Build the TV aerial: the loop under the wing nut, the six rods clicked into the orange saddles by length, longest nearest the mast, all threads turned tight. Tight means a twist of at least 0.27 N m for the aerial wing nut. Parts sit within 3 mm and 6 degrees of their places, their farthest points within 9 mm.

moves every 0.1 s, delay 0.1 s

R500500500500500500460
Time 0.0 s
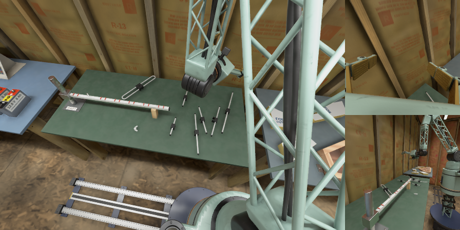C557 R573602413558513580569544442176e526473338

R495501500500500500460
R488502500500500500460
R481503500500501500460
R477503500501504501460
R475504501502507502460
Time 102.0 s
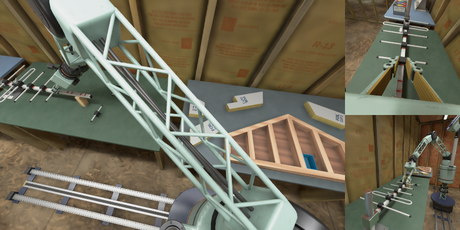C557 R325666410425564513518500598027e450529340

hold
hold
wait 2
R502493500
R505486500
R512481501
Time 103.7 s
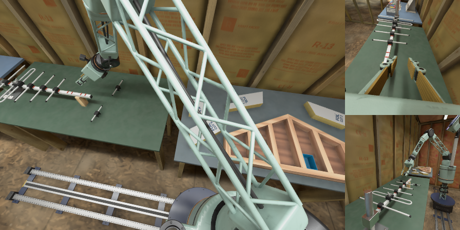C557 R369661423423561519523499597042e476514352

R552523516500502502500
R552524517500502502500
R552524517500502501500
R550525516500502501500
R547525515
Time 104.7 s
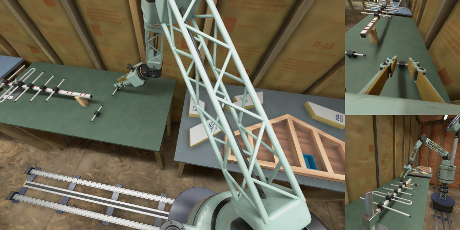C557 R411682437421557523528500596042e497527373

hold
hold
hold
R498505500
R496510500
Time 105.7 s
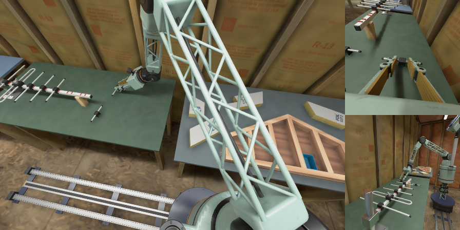C557 R409690437421557523528500596042e494533375

hold
hold
R500499500500500499460
R500500500500500499460
R500500500500500500460
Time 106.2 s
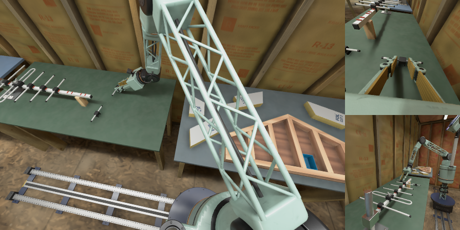C557 R408691437422558523528500596040e494533375

R500501500500500500466
hold
hold
hold
hold
R500493500
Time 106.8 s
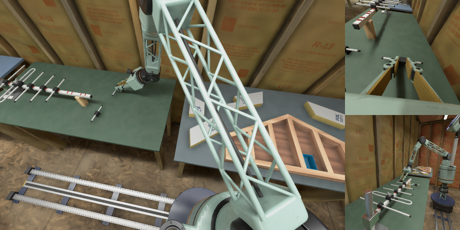C557 R408691437422558523528499596027e494533375

R499484500
R497471498
R493464496499499500500
R483458491499498500500
R473458486500497500500
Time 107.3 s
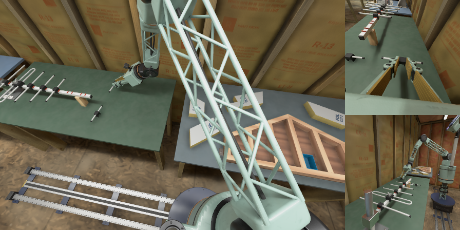C557 R405676436421558523528500596027e494522369

R463461481500497499500
R459466480500498500500
R456471478500497500500
R455476477500497501500
R453479477500497501500
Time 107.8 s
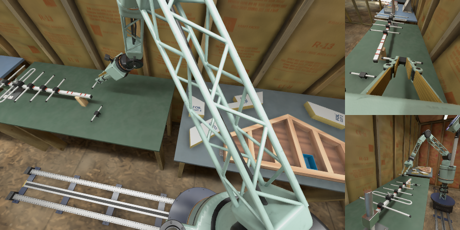C557 R385659425421559519523500597027e484510355

R452484476
R451489475500498501500
R450493474500498501500
R451499475500498500500
R454506476501498500500
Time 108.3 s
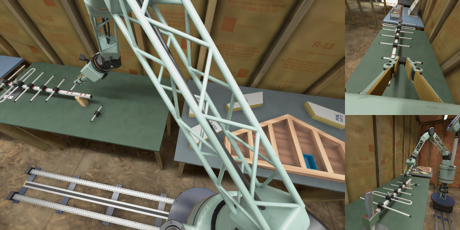C557 R359654412421559516520500598027e471509345

R463512481501498501500
R473515486
R486514493
R495513497
R501509500
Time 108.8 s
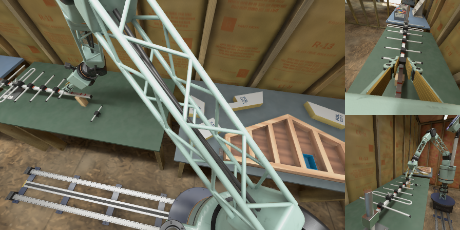C557 R347661406420558515518500598027e462516342

hold
hold
R500499500
hold
hold
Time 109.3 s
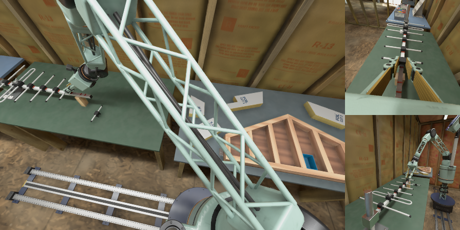C557 R347662406420558515518500598027e461517343

hold
R500499500
hold
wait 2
R500502500
R501505500
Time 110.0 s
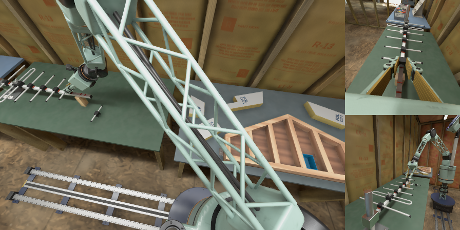C557 R347662406420558515518500598027e461516343

R501508500
R500509500
R500509500
R500509500
R500509500
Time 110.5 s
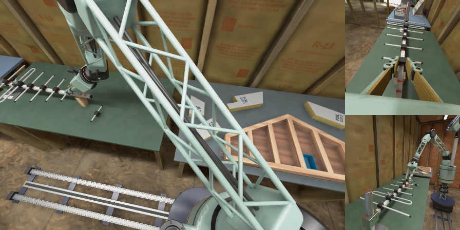C557 R347666406420558515518500598027e460519344

R500511500
R500515500
R500519500
R500521500
R499522500
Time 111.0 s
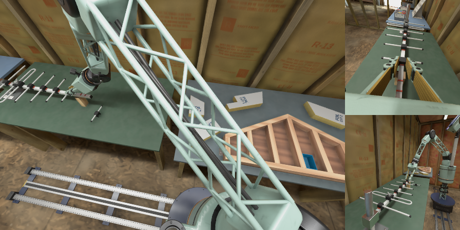C557 R347667406418555515518500598028e460522346

hold
R499519500
hold
hold
R499513500
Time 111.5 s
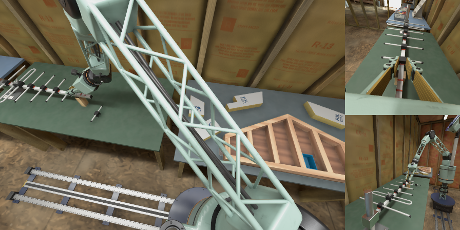C557 R347667406418555515517500598027e460522346

R499507500
R499502500
R500498500
R500497500
hold
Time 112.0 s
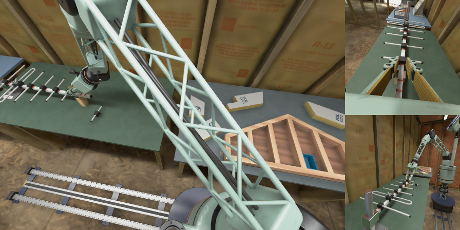C557 R348667406420558514518500598027e460520344

hold
R500499500500500500515
R500500500
hold
R500501500
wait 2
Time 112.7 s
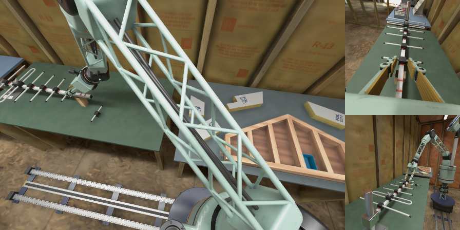C557 R347667406420558514518500598042e460520344

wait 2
R502495500
R506488499
R512480496500501500500
R519478492
R528480486500502500500
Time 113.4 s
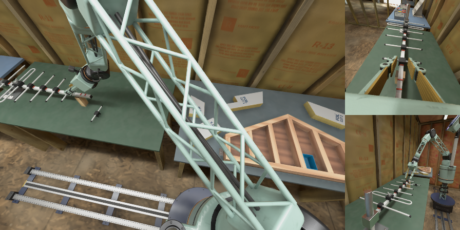C557 R351661405420558515519500598042e464513342

R538485480500502500500
R544493474500502500500
R547499472499502500500
R546506471
R545512471499501499500
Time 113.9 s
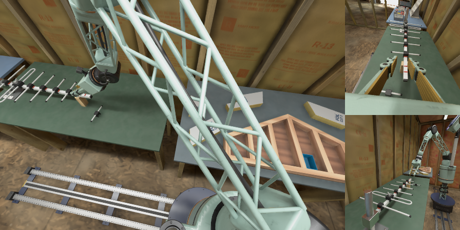C557 R372656393420557520524499597042e473500338

R541522472499502499500
R536530474
R526537480499501500500
R517541485499501500500
R506541491499501500500
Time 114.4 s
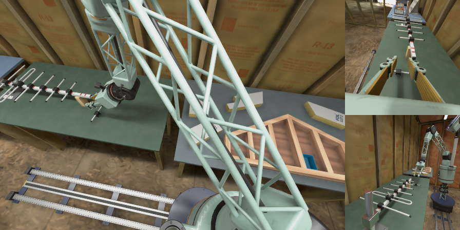C557 R390669381421557523527499596042e471507344

R499537497
R495527500500501499500
R496518501500501499500
R497508500
hold
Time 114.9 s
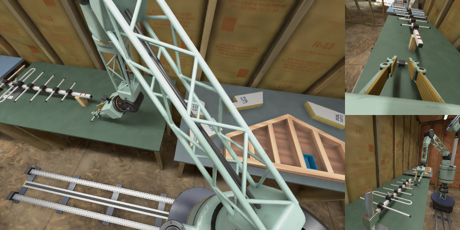C557 R389683380421557524529500596042e466518348

hold
hold
hold
hold
R499506501
R497511501500499500500
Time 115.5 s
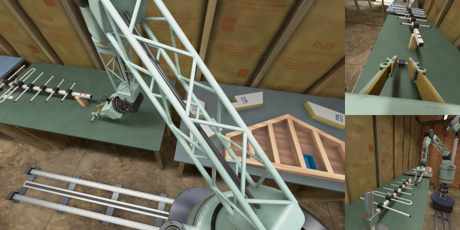C557 R389684380422557524529500596042e465519348

R495515502
R495513502
R496511501
R498508500
R499504500
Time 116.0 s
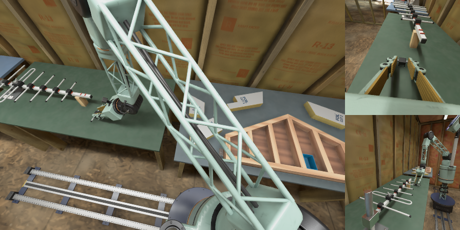C557 R387690381421557523528500596042e463525350

hold
hold
R500499500500500500460
R500500500500500500460
R500500500500500500460
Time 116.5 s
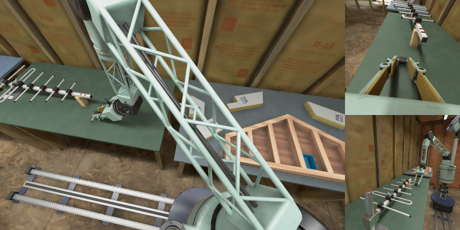C557 R387691381421557523528500596032e463525350

R500501500500500500468
hold
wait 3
R500493500
R500484500
R500471500
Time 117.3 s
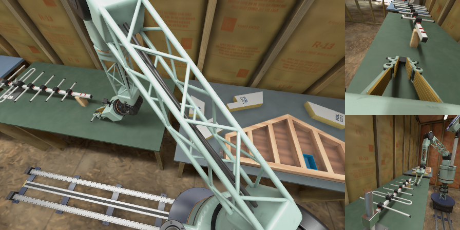C557 R387689381421557523528500596027e464523349

R500461500500498499500
R499452501500497499500
R498447502499496500500
R494451506499496500500
R491458511
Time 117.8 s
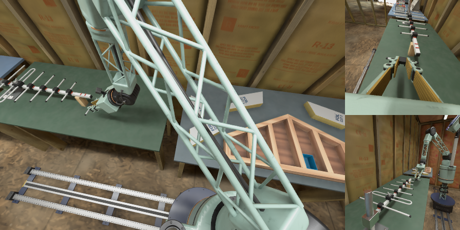C557 R386667381421558520525500597027e473502340

R485469519500497501500
R480478526500497501500
R474489533500497501500
R472498535500498501500
R475508531501499501500
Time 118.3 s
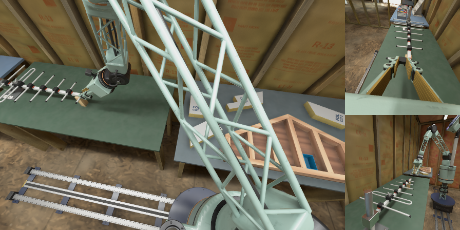C557 R376655393420558515519501598027e476500341

R481515523501499501500
R489517513
R495515505
R499508500
hold
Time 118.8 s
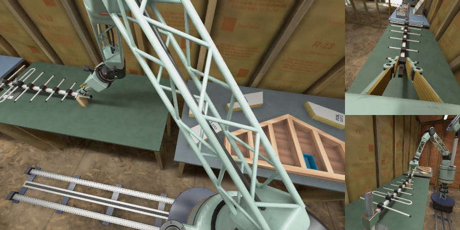C557 R370661402419558514517500599027e472509346

R500501499
hold
hold
hold
R500503500501500501500
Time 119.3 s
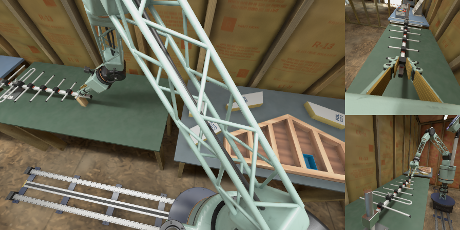C557 R370662402420558514517500598027e472509346

R500506500
R500509501
R501509500
R500508500
R500507500
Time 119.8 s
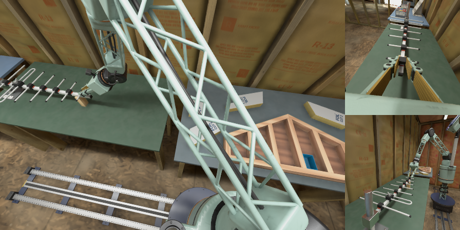C557 R370666402419557515517500598027e471512347

R500508500
R500511500
R499514500
R499517501
R499519500
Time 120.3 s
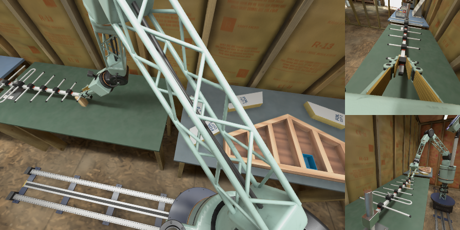C557 R369667402418555515517500599027e470514349

R499521500
hold
hold
R499512500
R499507500
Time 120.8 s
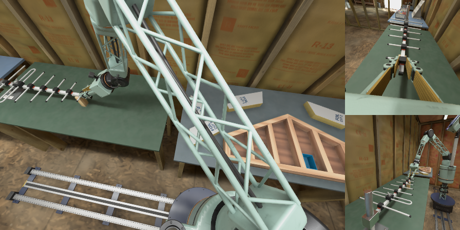C557 R369667402417554515518499598027e470515350

R499502500
R500498500
R500497500
hold
hold
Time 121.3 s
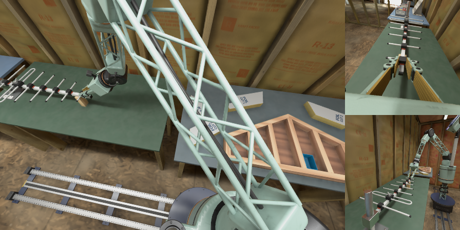C557 R370667402419557515518500598027e471513348

R500499500500500500515
R500500500
hold
R500501500
hold
hold
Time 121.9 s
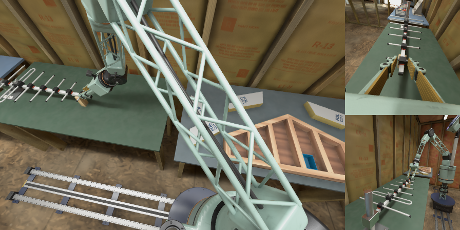C557 R370667402419557515518499598042e471513348

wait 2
R502495500
R505487499
R508474498
R508464498
R506455499
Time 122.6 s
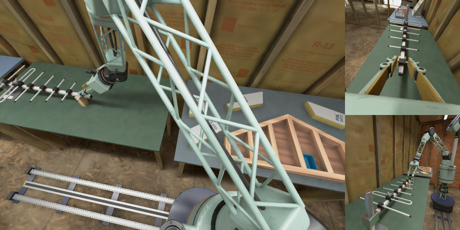C557 R372658401419557515518499598042e475505345

R504451499
R502455499
R501462500500499500500
R500474501
R500483500
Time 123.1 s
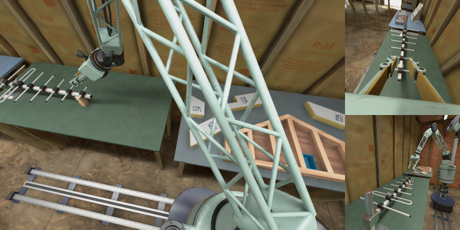C557 R373637401419557515518499598042e482491336

R499492500
R500497500
hold
hold
hold
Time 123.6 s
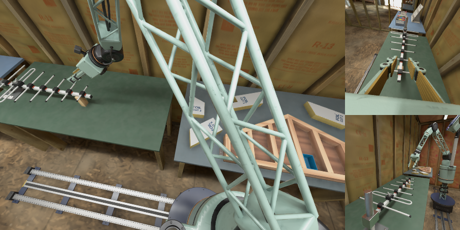C557 R373635401419557515517499598042e483489335

hold
hold
R500501500
hold
hold
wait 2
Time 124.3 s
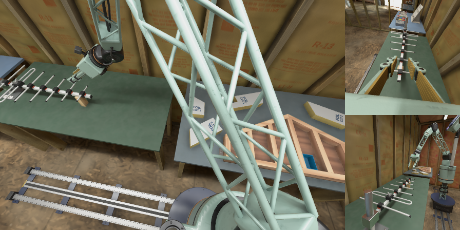C557 R373635401419557515517499598042e483490335

hold
hold
hold
hold
hold
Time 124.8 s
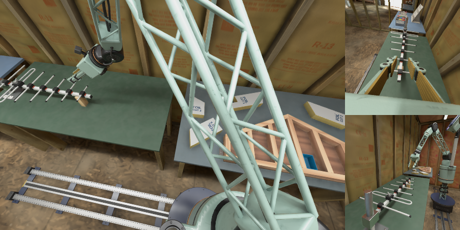C557 R373635401419557515517499598042e483490335

done
